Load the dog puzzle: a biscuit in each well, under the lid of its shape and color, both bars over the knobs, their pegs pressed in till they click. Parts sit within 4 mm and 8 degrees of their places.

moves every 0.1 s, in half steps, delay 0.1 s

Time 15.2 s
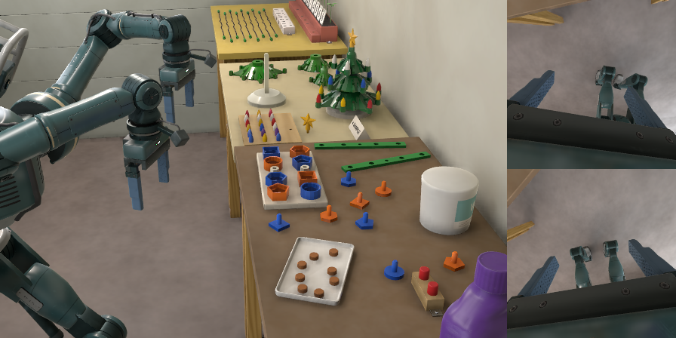C525 R446651549499600500469500405110e386610506 L452646646500600499469499405110e399604698

hold
B501501501
B505504504
B510509507
B515514511
B519519514
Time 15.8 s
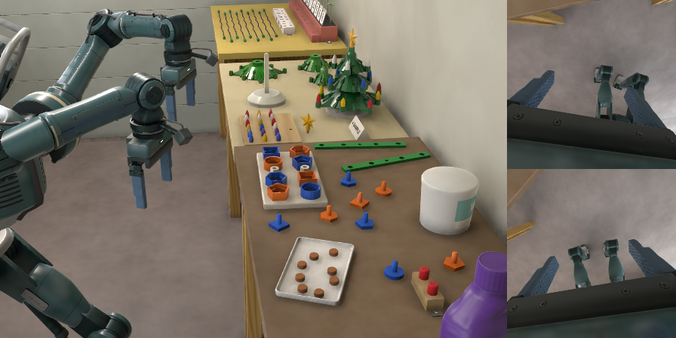C525 R449651551499600500470500405110e389610507 L453646648500600499470499405110e401604700

B524523518
B528526521
B531530524
B534533526
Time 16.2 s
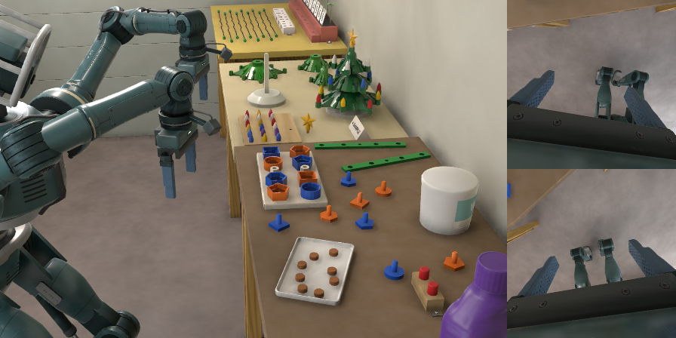C525 R463651563499600500475500403110e405610516 L463646659500600499474499403110e407604708

B537536528
B539538530
B540539532
B541540532
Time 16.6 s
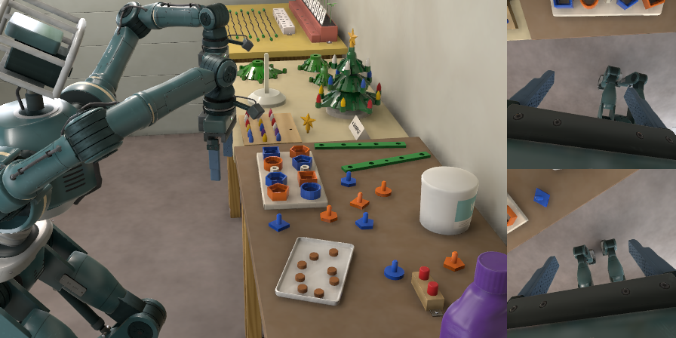C525 R484651582499600500483500402110e430610531 L476646678500600499482499402110e417604723

B542541532
B542541532
B541541532
B540539531
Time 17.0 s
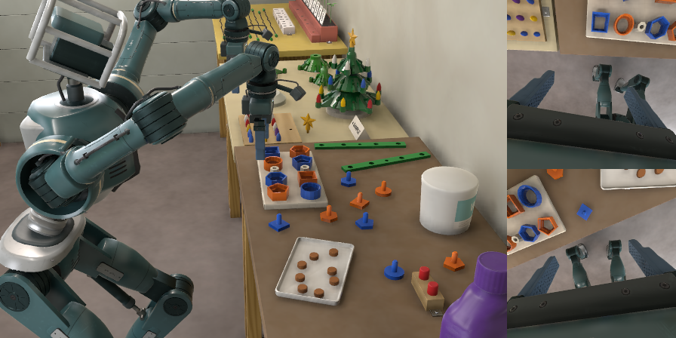C525 R506652607499600500492500400110e457610551 L489646702500600499492499400110e426604741

B539537530
B536535528
B533532526
B530529523
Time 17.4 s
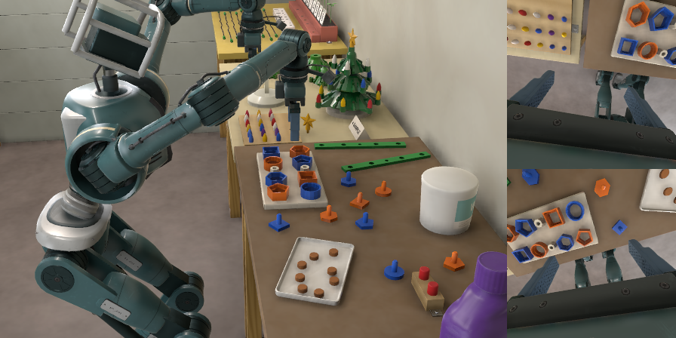C525 R525652632499600499501499400110e481610572 L500646725500600499500499400110e433604759

B526525520
B522521517
B518517514
B513512510
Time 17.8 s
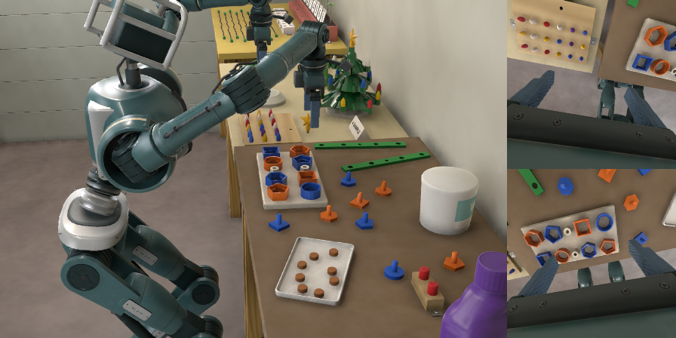C525 R536652650499600499507499400110e496610588 L506646742500600499506499400110e437604771

B508508506
hold
hold
hold
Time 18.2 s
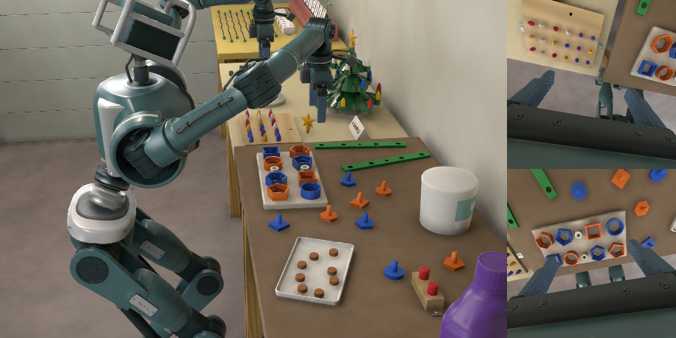C525 R540652657499600499509499400110e501610594 L507646748500600499508499400110e438604776

hold
hold
R501506477500500500460 L498488517500500500460
R502512449500500500460 L497476538500500500460
